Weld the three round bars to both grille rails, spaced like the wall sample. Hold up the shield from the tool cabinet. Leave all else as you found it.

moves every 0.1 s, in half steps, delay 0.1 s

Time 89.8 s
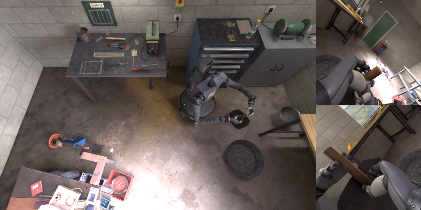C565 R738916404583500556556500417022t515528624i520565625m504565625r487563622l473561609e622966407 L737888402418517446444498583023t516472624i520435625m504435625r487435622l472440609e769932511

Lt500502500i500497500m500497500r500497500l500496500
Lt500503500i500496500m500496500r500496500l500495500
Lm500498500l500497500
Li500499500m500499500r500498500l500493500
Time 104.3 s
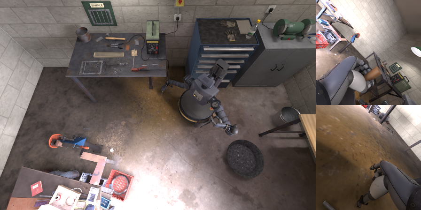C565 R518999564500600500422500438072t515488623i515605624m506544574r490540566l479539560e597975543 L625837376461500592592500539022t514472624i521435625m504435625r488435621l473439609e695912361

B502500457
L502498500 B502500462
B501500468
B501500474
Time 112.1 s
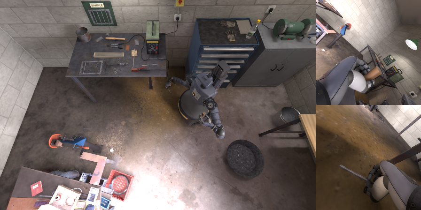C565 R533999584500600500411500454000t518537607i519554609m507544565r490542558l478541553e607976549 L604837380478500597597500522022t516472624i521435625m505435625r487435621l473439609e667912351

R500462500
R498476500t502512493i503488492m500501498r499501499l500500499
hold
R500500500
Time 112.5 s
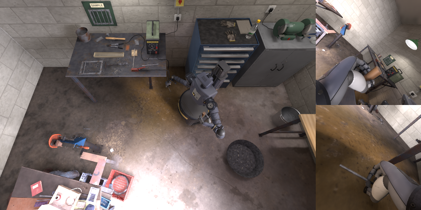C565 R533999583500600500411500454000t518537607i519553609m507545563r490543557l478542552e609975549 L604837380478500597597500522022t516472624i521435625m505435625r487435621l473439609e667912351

hold
Lt503463483
hold
R500510500t501510495i502490493r500500499
R500530500t501508496i502491494
R500548500i501492495
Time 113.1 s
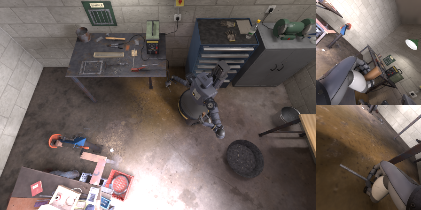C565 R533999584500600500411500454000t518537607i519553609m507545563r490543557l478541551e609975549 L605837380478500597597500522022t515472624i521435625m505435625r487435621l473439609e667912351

R500554500t500506497i500493495
R500554500
R500552500t500505497i501494496
R500546500
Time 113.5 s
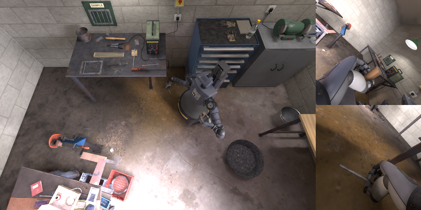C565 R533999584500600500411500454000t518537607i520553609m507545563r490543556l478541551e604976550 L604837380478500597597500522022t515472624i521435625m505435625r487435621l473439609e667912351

R500536500
R498526500t500505498
R500520500i501495497
R502514500t500502499i500497498
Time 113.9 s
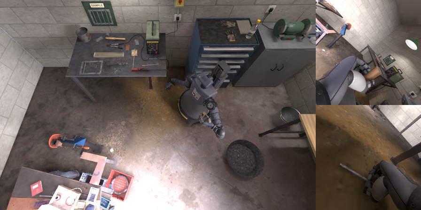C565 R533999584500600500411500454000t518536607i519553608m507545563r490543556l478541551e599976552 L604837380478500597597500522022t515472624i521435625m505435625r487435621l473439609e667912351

R500506500t500500499i500499500
Rt500499500i500501500
Rt500497500i499503500
Rt500496501i499505500
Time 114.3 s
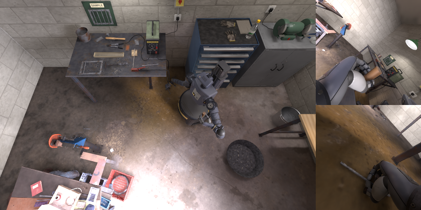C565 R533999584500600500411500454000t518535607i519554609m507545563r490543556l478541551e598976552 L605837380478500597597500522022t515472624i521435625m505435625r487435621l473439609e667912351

Rt500493500i499509499m500500502r500499502l500500501
Rt500497499i499507499m500499506r500498504l501499504
Rt500500499m500498508r500499503l500499503
R500504500i500501500m500499507r500499506l501498505
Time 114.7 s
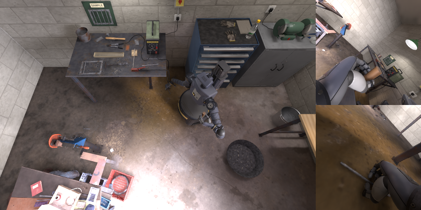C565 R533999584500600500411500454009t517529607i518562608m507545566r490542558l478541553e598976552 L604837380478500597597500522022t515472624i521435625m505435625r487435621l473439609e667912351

R500510500m500500505
R498510500t500505500i501495500r500499505l501499504
Ri500496501
R502508500i500496501
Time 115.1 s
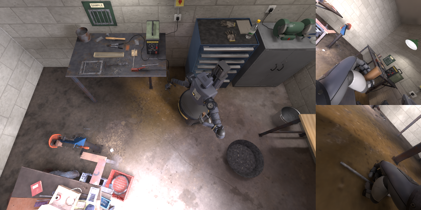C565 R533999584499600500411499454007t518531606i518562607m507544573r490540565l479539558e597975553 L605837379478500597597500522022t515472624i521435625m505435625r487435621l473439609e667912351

Rt500497501i500496501
Ri500496501
Rt500497500i500496500
R509510503i500496500
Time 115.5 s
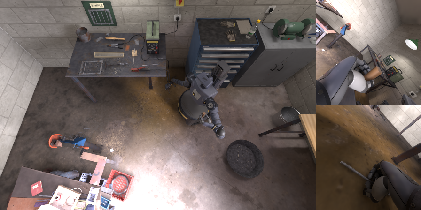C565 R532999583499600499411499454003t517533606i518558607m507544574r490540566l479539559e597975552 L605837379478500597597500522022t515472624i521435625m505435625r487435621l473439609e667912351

Ri500496500
hold
Ri500496501
hold
Ri500496500
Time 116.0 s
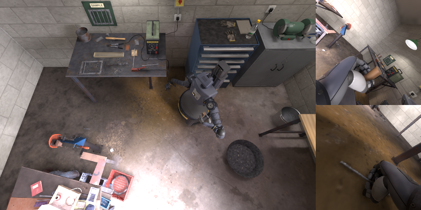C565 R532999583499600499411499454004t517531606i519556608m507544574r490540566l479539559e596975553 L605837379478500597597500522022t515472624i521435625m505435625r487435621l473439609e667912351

R510510502i501495500
hold
Ri500499500
Rt500504499i500498499m500500499r500500499l500500499
Ri500497498m500500497r500500497l501500497
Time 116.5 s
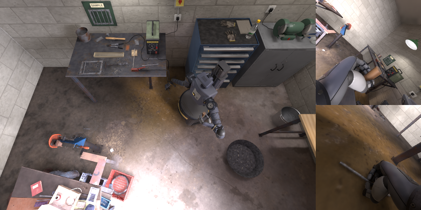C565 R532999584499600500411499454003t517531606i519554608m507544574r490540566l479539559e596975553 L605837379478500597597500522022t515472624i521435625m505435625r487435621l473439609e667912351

Rt500504499
R508508499m500500497r500500497l501501497
Ri500497500m500500497r500500497
Rm500500497l500500498
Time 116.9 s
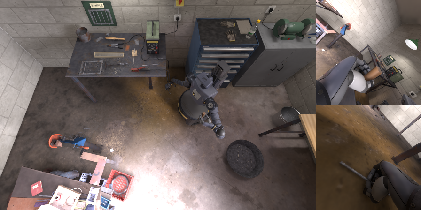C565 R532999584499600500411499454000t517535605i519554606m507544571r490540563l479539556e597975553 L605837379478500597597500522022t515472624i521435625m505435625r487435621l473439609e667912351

Rt500502499i500496499m500500497r500500497l500500498
Rm500500497
R506504499i501496499m500500497r500501498l500501498
R506498499m500501498
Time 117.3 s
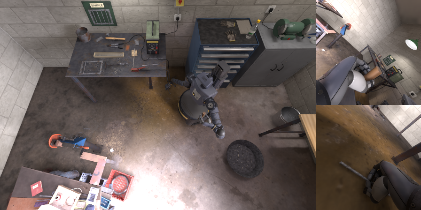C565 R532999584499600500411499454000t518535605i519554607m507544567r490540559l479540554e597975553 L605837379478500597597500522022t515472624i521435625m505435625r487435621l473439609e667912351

R506492499
R502488500t500503499i500496498r500501499l500501500
R500484500
R500482500
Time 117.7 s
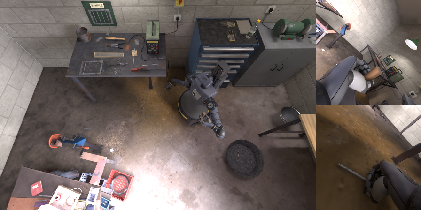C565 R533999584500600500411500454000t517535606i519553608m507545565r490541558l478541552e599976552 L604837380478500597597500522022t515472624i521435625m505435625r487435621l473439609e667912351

R500480500e511502490 Lt504463483i499522491r501503500
R500478500
R500476500
R500476502 Lr500505499
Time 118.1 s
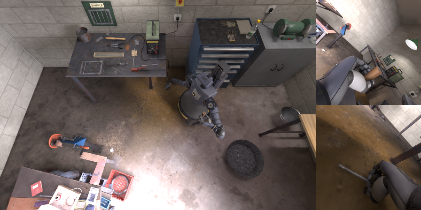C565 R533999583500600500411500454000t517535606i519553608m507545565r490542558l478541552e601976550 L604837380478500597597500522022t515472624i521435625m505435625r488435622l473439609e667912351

R500476500
R500474500
R500480500
R500490500
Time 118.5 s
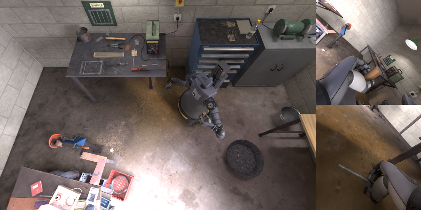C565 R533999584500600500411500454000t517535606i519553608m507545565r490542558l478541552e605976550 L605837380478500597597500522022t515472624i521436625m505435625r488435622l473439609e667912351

hold
hold
hold
hold
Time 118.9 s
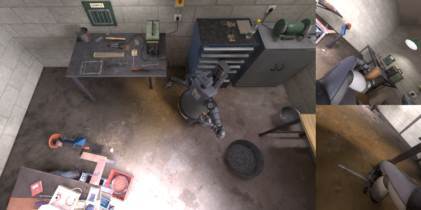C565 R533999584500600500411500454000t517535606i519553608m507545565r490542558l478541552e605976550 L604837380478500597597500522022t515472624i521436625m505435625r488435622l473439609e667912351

hold
hold
hold
hold
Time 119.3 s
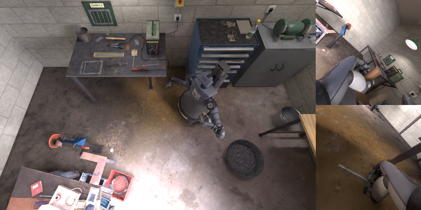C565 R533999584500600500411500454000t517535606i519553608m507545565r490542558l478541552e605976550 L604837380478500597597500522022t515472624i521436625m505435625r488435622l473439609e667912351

hold
Rt501503499i501495497r500501499
hold
hold
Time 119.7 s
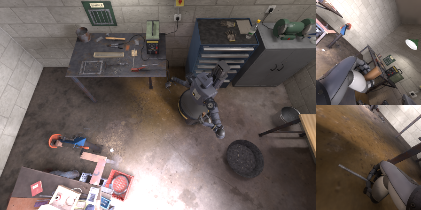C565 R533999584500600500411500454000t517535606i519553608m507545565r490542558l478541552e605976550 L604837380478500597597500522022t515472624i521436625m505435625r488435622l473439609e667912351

R500500500
hold
hold
hold
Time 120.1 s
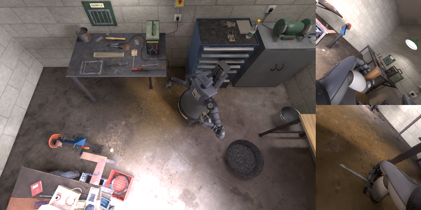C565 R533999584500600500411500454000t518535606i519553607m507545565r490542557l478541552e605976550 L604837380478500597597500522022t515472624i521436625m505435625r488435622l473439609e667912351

hold
hold
hold
hold
